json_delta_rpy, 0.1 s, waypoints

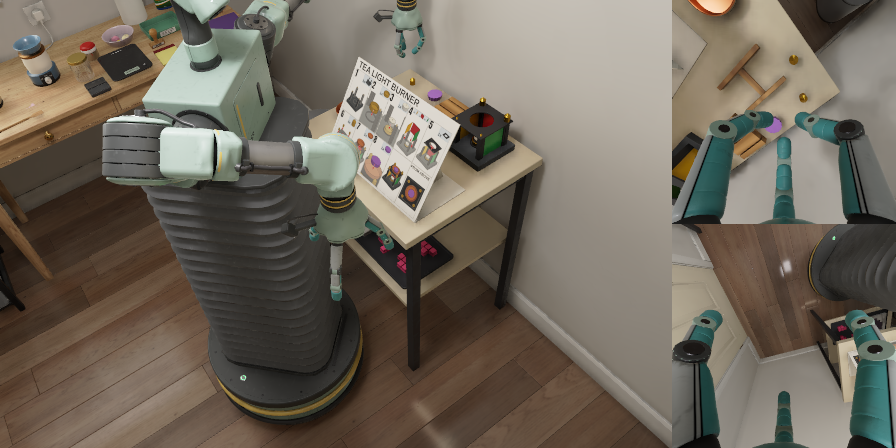R 389 -346 392, 0 0 -100, 0 100 0, 142, tips 0 -82 147, 71 41 147, -71 41 147. L 351 674 166, -1 -1 -100, -58 82 0, 30, tips 0 23 146, 20 -11 147, -20 -11 146. Base. Camera 599 -975 1235, -22 63 -75, 97 22 -10

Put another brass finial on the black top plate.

{"right": {"position": {"x": 0.4, "y": 0.7, "z": 0.1}}, "left": {"position": {"x": 11.8, "y": 47.8, "z": -96.0}, "rotation": {"roll": 0.6, "pitch": -0.4, "yaw": 13.2}, "thumb": {"thumb_x": 0.0, "thumb_y": 0.2, "thumb_z": 0.0}, "index": {"index_x": 0.5, "index_y": 0.0, "index_z": 0.0}, "middle": {"middle_x": -0.3, "middle_y": -0.1, "middle_z": 0.0}}, "base": {"forward": 0.2, "left": -0.1, "turn_left": 0.1}}
